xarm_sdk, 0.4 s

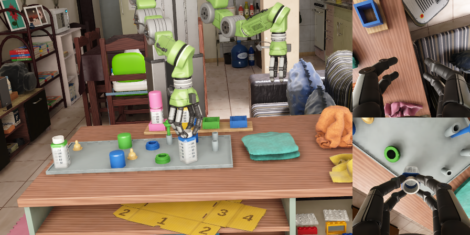R 687 -253 115, 0 0 -100, -27 96 0, 20, tips 18 -19 148, 18 17 147, -18 17 148, -18 -18 147. L 446 262 177, -3 0 -100, -74 67 2, 57, tips 18 36 146, 18 -37 146, -18 -37 147, -18 37 147. Base. Camera 1965 -742 594, -90 32 -30, 36 93 -8
right.set_servo_cartesian([687.2, -252.7, 114.7, -179.9, -0.3, -164.1])
right.set_gripper_position(135)
right.move_thumb(18.4, -18.6, 147.5)
right.move_index(18.4, 17.4, 147.4)
right.move_middle(-18.4, 16.8, 147.6)
right.move_ring(-18.4, -17.9, 147.0)
left.set_servo_cartesian([445.7, 261.7, 176.7, 178.8, -1.1, -132.2])
left.set_gripper_position(381)
left.move_thumb(18.2, 35.9, 146.5)
left.move_index(18.4, -36.7, 146.2)
left.move_middle(-18.4, -36.6, 146.6)
left.move_ring(-18.4, 36.7, 146.6)
base.move(0.0, 0.0, 0.0)

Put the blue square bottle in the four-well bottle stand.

right.set_servo_cartesian([681.0, -245.0, 177.3, -180.0, 0.2, -163.2])
right.set_gripper_position(10)
right.move_thumb(18.4, -5.4, 142.5)
right.move_index(18.4, 2.2, 140.7)
right.move_middle(-18.4, -2.5, 139.7)
right.move_ring(-18.4, -0.8, 140.9)
left.set_servo_cartesian([453.8, 262.7, 191.2, 180.0, 0.3, -132.2])
left.set_gripper_position(385)
left.move_middle(-18.4, -36.3, 146.6)
left.move_ring(-18.4, 36.5, 146.6)
base.move(0.3, 0.2, 0.0)
